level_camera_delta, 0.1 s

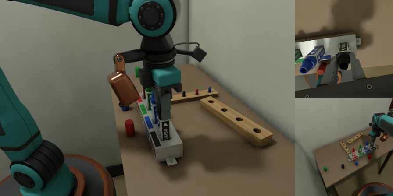R 13 277 420, 0 100 0, 31 0 -95, 26. Camera 402, -4 49 87, 100 9 0

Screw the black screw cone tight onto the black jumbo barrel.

R500500500500510500510
